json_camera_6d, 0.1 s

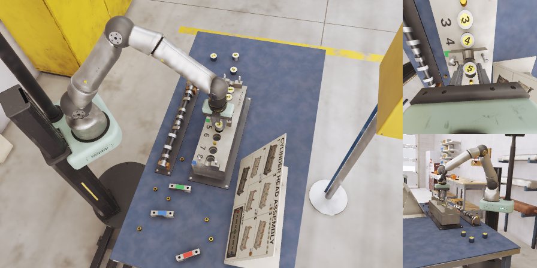R 70 -41 1408, 8 51 86, 96 19 -20, 32. Base. Camera 1347, -7 -50 -86
{"arm": {"position": [0.070, -0.041, 1.408], "rotation": [0.266, -0.838, 0.476, 0.961, 0.192, -0.200], "gripper": 0.032}, "base": [0.000, 0.000, 0.000]}

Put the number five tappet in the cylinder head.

{"arm": {"position": [0.070, -0.040, 1.410], "rotation": [0.267, -0.838, 0.476, 0.961, 0.192, -0.200], "gripper": 0.000}, "base": [0.000, 0.000, 0.000]}
